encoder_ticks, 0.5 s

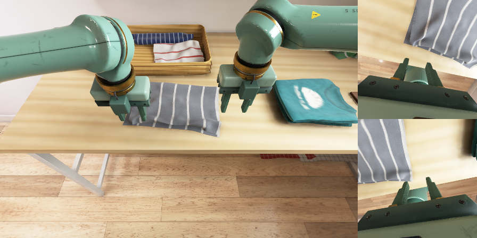R joints 112 37 -101 109 -116 100 -140, 491 -146 877, -1 -1 -100, 0 -100 1, 44. L joints 98 35 -85 117 120 -115 120, 465 118 875, 8 1 -100, 0 -100 -1, 44. Torso joints 213. Base. Head 0 54. Camera 196 0 1235, 58 0 -81, 0 -100 0
3325,2465,899,3285,727,3184,459,44,3162,2447,1086,3383,3409,742,3410,44,213,0,0,2048,2048,2667

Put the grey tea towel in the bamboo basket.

3324,2464,899,3283,726,3183,459,44,3162,2447,1086,3383,3409,742,3409,44,213,8,1,2048,2048,2666
